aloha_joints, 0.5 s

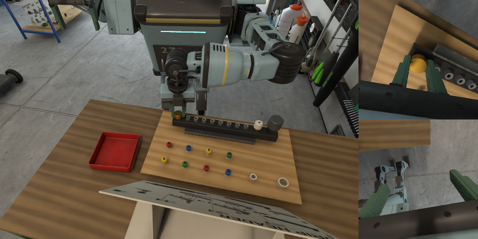R joints 43 112 30 128 -42 108 -131, 253 -350 324, 0 0 -100, 0 -100 0, 110. L joints 119 14 -91 106 92 -89 -82, 412 -3 79, 0 0 -100, -9 100 0, 28. Torso joints 404. Base. Camera 942 42 629, -67 -5 -74, -7 100 -1
[2.086, 0.248, -1.584, 1.856, 1.611, -1.557, -1.439, 0.26, 0.743, 1.961, 0.519, 2.241, -0.735, 1.878, -2.281, 1.00, 0.404, 0.000, 0.000, 0.000]

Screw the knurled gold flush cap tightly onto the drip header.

[2.073, 0.247, -1.574, 1.856, 1.602, -1.566, -1.700, 0.35, 0.744, 1.961, 0.519, 2.241, -0.735, 1.879, -2.281, 1.00, 0.404, 0.000, 0.000, 0.000]
